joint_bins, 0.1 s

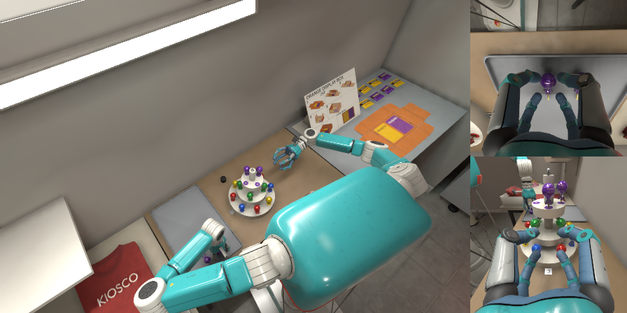R joints 41 40 -49 79 -41 62 -137, 448 -81 166, -17 97 -17, 72 0 -70, 44, tips 0 -29 123, 29 0 123, 0 29 123, -29 0 123. L joints 17 76 -50 136 56 -77 27, 249 340 43, 1 0 -100, -81 59 0, 38, tips 0 26 123, 25 0 123, 0 -25 123, -26 0 124. Torso joints 502. Base. Camera -134 410 1163, 56 -26 -79, -45 -89 -3

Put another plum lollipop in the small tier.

128 128 128 128 128 128 128 89 128 128 128 128 128 128 128 128 128 128 128 128 127 126 126 126 125 129 127 78 128 128 128 128 128 128 128 128 128 128 128 128 128 128 128 128
